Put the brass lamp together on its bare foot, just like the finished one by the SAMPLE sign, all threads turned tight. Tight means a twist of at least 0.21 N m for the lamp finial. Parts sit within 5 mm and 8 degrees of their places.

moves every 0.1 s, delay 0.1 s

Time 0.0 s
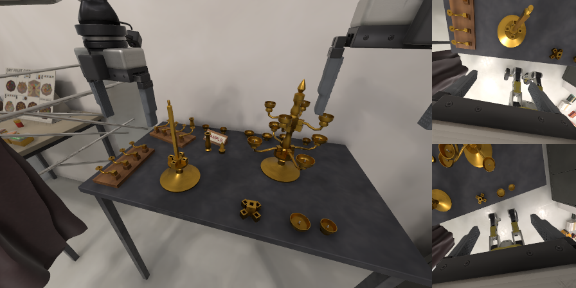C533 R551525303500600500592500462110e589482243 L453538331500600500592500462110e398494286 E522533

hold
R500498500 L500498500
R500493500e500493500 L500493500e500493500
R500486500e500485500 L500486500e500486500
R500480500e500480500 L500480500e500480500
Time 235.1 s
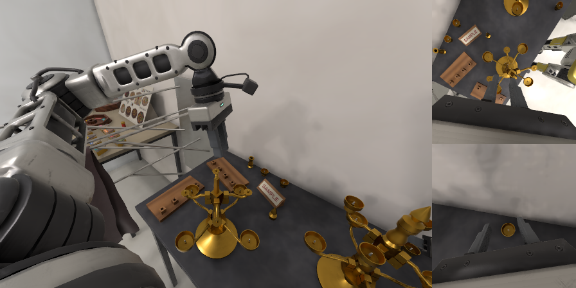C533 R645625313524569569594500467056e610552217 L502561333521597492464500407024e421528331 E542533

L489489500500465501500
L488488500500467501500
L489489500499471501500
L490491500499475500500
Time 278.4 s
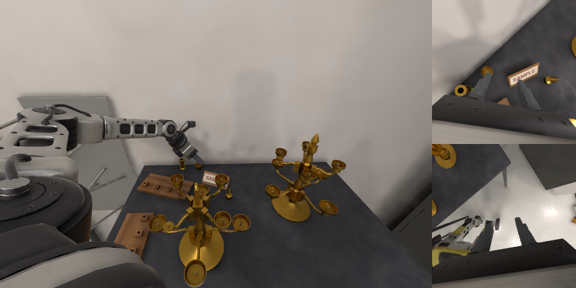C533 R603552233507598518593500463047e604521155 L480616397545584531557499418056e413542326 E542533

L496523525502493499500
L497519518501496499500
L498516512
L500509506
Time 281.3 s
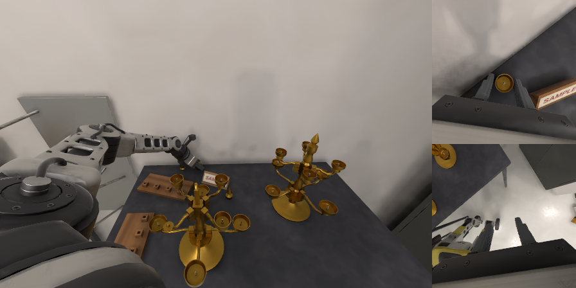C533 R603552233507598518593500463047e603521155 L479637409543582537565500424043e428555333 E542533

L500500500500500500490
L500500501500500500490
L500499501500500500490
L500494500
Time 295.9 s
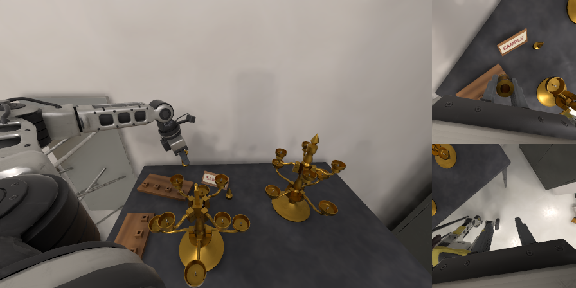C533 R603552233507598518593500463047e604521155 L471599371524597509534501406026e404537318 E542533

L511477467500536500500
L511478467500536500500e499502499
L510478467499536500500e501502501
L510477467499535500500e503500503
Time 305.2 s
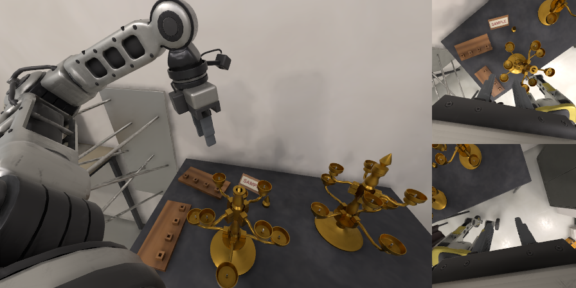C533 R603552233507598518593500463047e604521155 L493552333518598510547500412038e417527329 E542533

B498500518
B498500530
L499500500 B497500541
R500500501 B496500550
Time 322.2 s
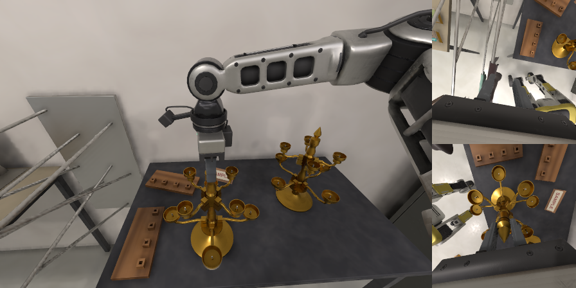C533 R495572324500600500508500600027e566506316 L403552271499598520600500502038e372527202 E479533

R500501500500551500500e498490496
R500501499500550500500
R500501499500550500500
R500501499500550500500e497489495
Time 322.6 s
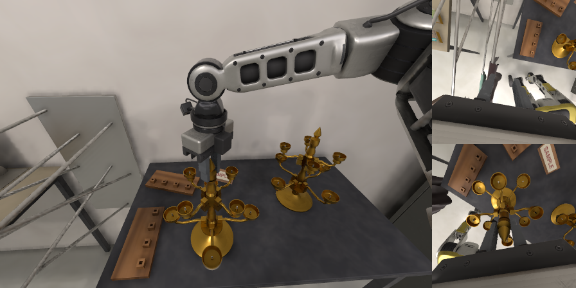C533 R495572324500600501568499573027e566503315 L403552271499598520600500502038e372527202 E479533

R500501499500551501500
R500501499500551501500
R500501499500550500500e496488493
R500501499500550501500
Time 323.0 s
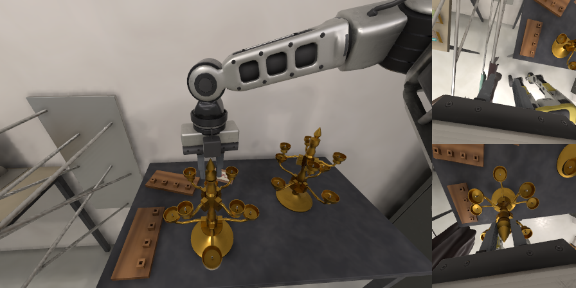C533 R496572324500600501600500505027e564499313 L403552271499598520600500502038e372527202 E479533

R500501499500551501500
R500500499500551501500e498496498
R500500499500550501500
R500500499500547501500
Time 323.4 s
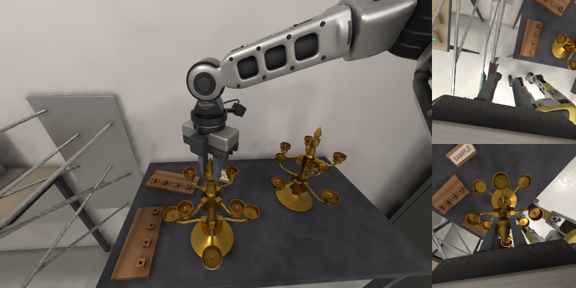C533 R496572324501600501576500434027e563495310 L403552271499598520600500502038e372527202 E479533

R500500499501529500500
R500500500501510500500
hold
hold
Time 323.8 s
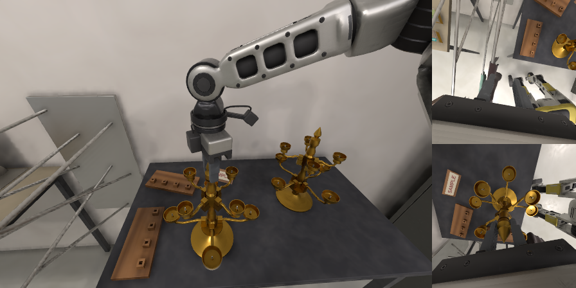C533 R496572324501600501539500408027e562493309 L403552271499598520600500502038e372527201 E479533

R500501500500500500512
hold
hold
hold
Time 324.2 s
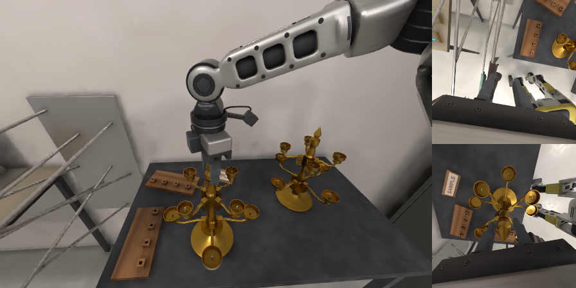C533 R496572324501600500539500408039e562493309 L403552271499598520600500502038e372527202 E479533

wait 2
R499499500500477501500
R499498500500454501500e507511506
R500499500500446500500
R500500500500446500500e505512506
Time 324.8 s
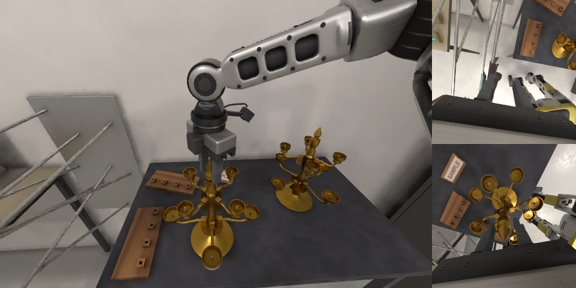C533 R495572324500600501568501426039e563495311 L403552271499598520600500502038e372527202 E479533

R500500500500446500500
R500499500500446500500
R500500500500446500500e503511506
R500500500500446500500
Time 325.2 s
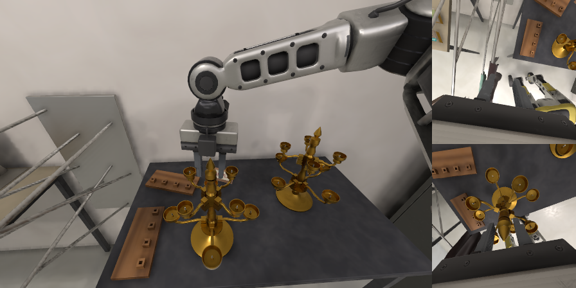C533 R495571324499600500600501499039e566501314 L403551271499598520600500502038e372527202 E479533

R500500500501446499500e501508504
R500501500501446499500
R500500500500446500500
R500500500500446500500e502508503
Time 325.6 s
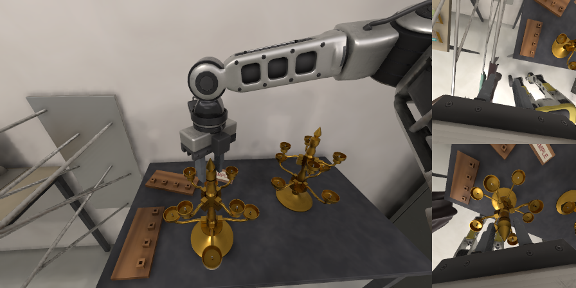C533 R495571324500600501569500573039e566505316 L403552271499598520600500502038e372527202 E479533

R500500500501446500500
R500500499501446500500
R500500500500446499500e502507503
R500500501500446499500
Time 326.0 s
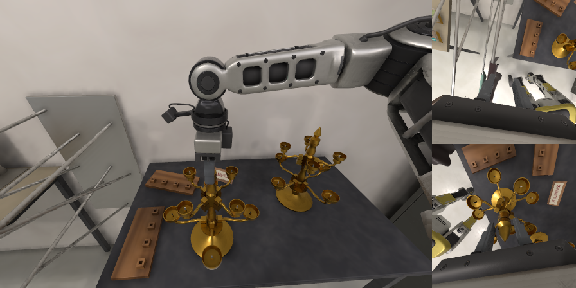C533 R495571324499600501484499599039e567510318 L403551271499598520600500502038e372527202 E479533

R499500500500446500500
R500500500500446500500e501507502
R501500500501446500500
R500500500501446500500
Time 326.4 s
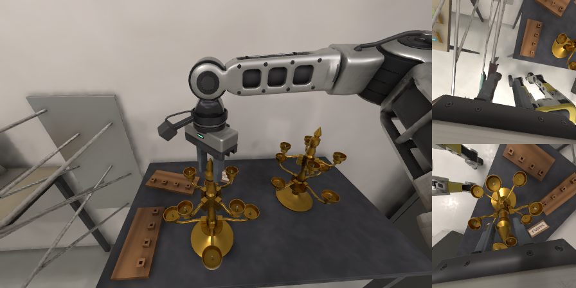C533 R495571324499600500423499563039e568513319 L403552271499598520600500502038e372527202 E479533

R500501500500446500500e500506502
R500501500500446499500
R500500500501445500500
R500500500501445500500e500506502
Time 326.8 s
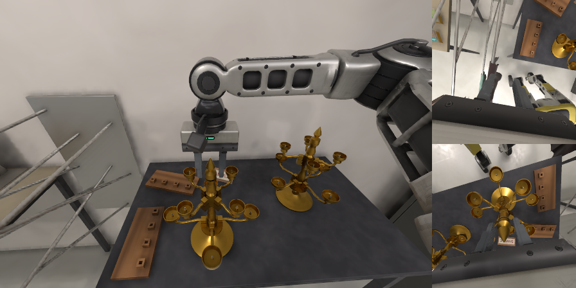C533 R495571324500600500401500487039e568516320 L403551271499598520600500502038e372527202 E479533

R500500500500446500500
R500500500500450500500
R500500500500469500500
R500500500500489500461
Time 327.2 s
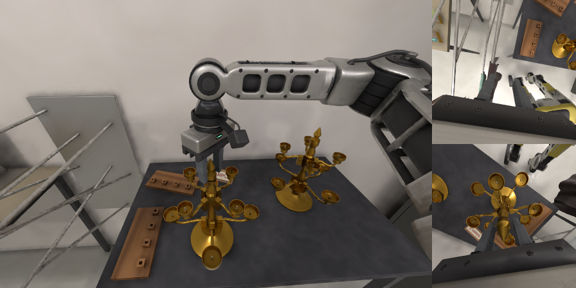C533 R495572324499600500445500416039e568520321 L403552271499598520600500502038e372527202 E479533

hold
hold
hold
hold
hold
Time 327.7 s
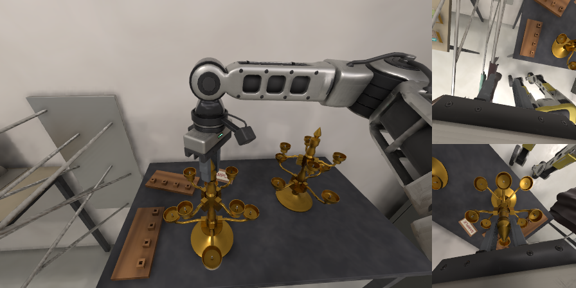C533 R495572324499600500449500414027e568520321 L403552271499598520600500502038e372527202 E479533

R500500500500523500500e500493498
R500500500500546500500
R500500499500553500500
R500500499500553500500e499493498
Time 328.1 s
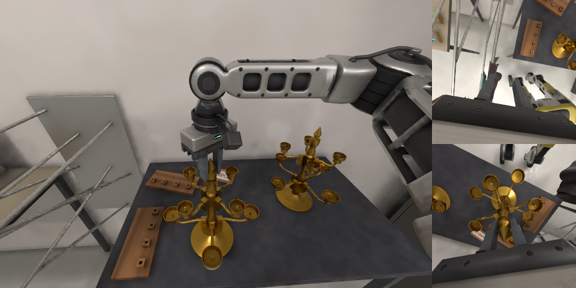C533 R495571324500600501417500444027e568518320 L403552271499598520600500502038e372527202 E479533

R500500499499554500500
R500500499499555501500e500493498
R499500499500554501500
R499500499500554501500e498493498
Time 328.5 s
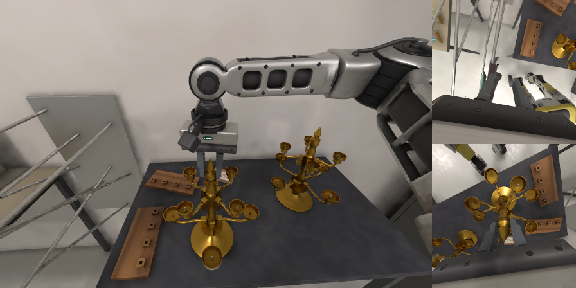C533 R496572324500600501403500523027e568515319 L403552271499598520600500502038e372527202 E479533

R499500499500554501500
R499500499500554501500e500492497
R499500500500554501500
R499500500500554501500e500492497
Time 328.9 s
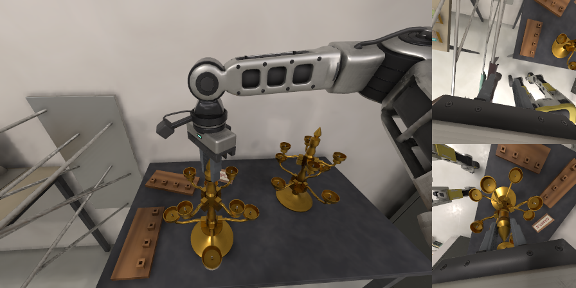C533 R495572324500600501450500586027e567512318 L403552271499598520600500502038e372527201 E479533

R499500500500554501500
R499500500500554501500e500491496
R499500500500554501500
R499500500500554501500e499490496
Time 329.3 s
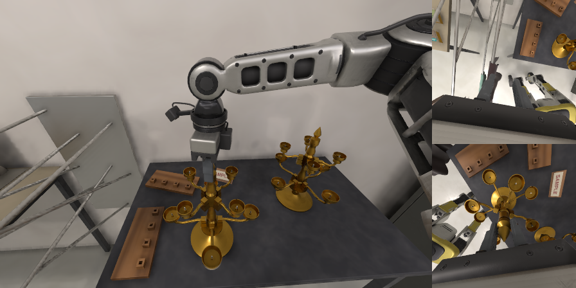C533 R495571324500600500529500596027e567508317 L403551271499598520600500502038e372527202 E479533

R499500500500555501500
R499500500500555501500
R499500500500554501500e498489495
R499500500500554501500
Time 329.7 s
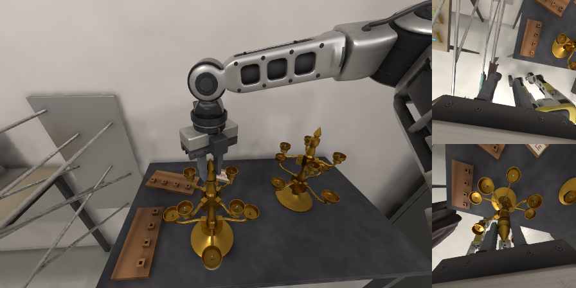C533 R495572324500600500590500544027e566505316 L403552271499598520600500502038e372527202 E479533

R499500500500554501500
R499500500500554501500e497489494
R499500500500554501500
R500500500500554501500e497488493
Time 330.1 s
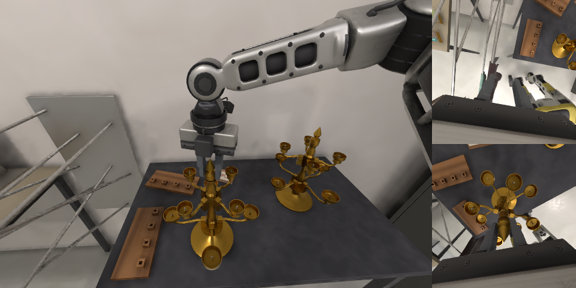C533 R495572324500600500593500464027e564499313 L403552271499598520600500502038e372527202 E479533

R500500500500554501500
R500500500500551501500e496487492
R500500500500532501500
hold
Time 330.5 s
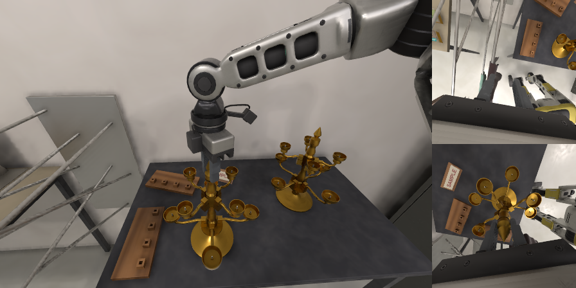C533 R495572324500600500541500409027e562493310 L403552271499598520600500502038e372527202 E479533

hold
hold
R500500500501500500512
hold
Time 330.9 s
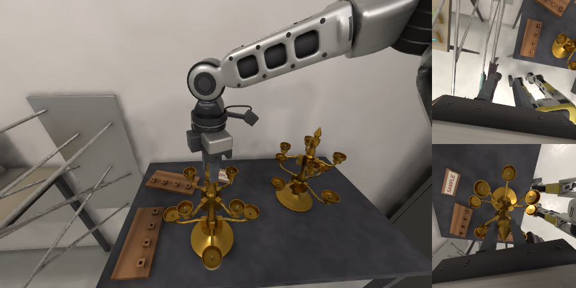C533 R495572324500600500540500408030e562493310 L403552271499598520600500502038e372527202 E479533

hold
hold
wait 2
R500500500499477500500
R500501500499454500500
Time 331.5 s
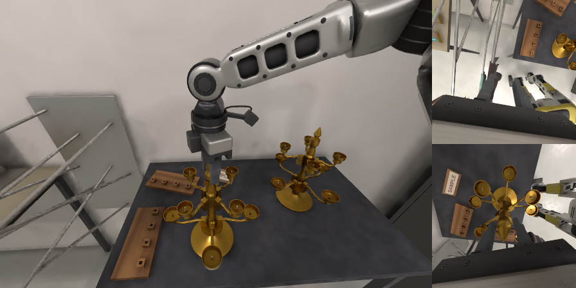C533 R495572324500600501544501410039e562493309 L403552271499598520600500502038e372527202 E479533

R500501500499447500500e505513508
R500500500500446500500
R499500500501446500500
R500501500500446500500e503511505
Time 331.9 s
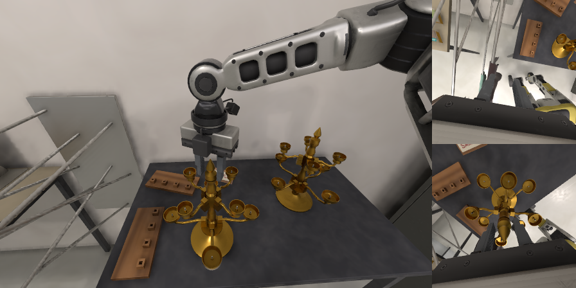C533 R495572324500600500595500470039e565499313 L403552271499598520600500502038e372527202 E479533

R500500500500446500500
R500499500500446500500
R500500500500446500500e502509504
R500501500500446500500
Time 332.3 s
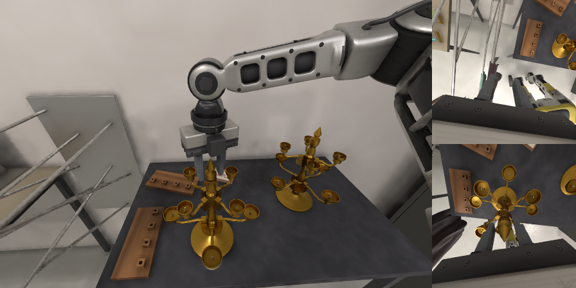C533 R495572324500600500587500549039e566504315 L403552271499598520600500502038e372527202 E479533

R500500500500446500500
R500500500500446500500e502509504
R500500500500446500500
R500500499500445500500e501507503
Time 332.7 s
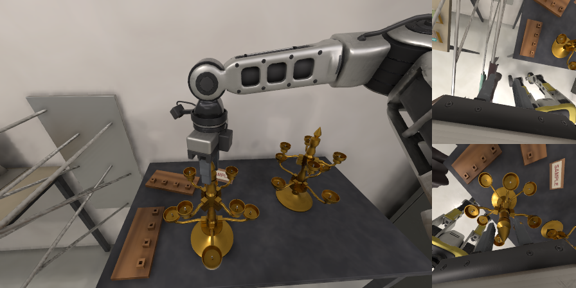C533 R495572324500600499514501599039e567509318 L403552271499598520600500502038e372527202 E479533

R500500500500446501500
R500500500500446501500e502507502
R500501500500446500500
R500500500501446500500
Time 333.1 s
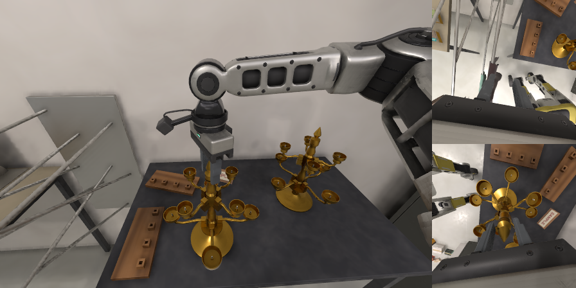C533 R495572324500600499445500583039e567512318 L403552271499598520600500502038e372527202 E479533

R500500500501446500500e501506502
R500500500500446500500
R500500500500446500500
R500500500500446501500e501505501
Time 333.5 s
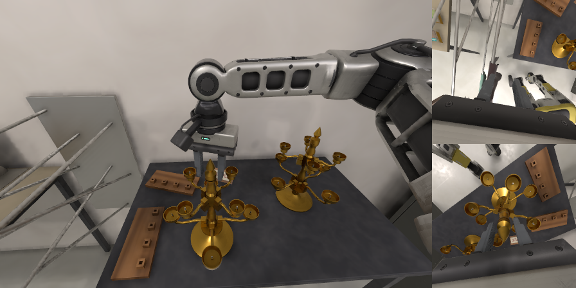C533 R495572324500600499401500517039e567515320 L403552271499598520600500502038e372527202 E479533

R500500500500446501500
R500500500500446500500
R500501500500446500500e499506502
R500500500501449500500
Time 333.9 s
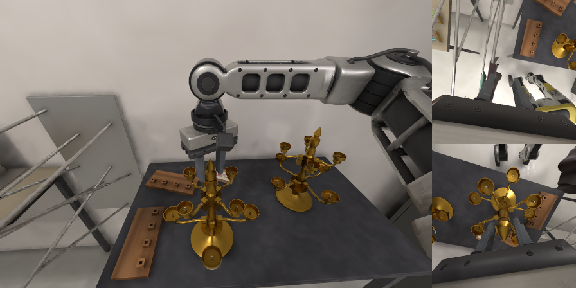C533 R495572324500600499420499440039e568518320 L403552271499598520600500502038e372527202 E479533

R500500500501468501500
R500500500500489500461
hold
hold
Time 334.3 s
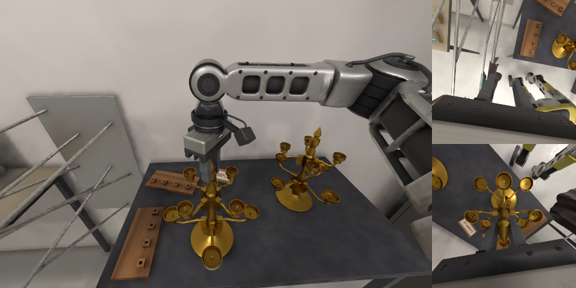C533 R495572324500600500449500414027e568520321 L403552271499598520600500502038e372527202 E479533

hold
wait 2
R499500500500523500500
R499500500500546500500e501493498
R499500500500553500500
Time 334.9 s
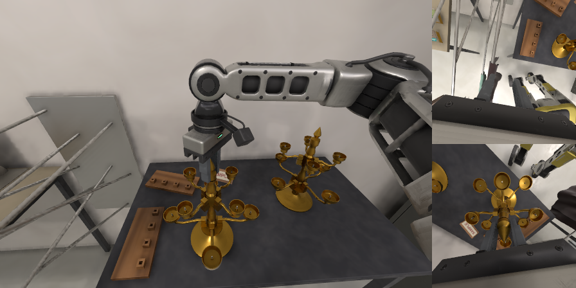C533 R495572324500600500438500422027e567520321 L403552271499598520600500502038e372527202 E479533

R499500500500554500500
R500500500499554500500e500493498
R500500500499554500500
R499500500500554500500
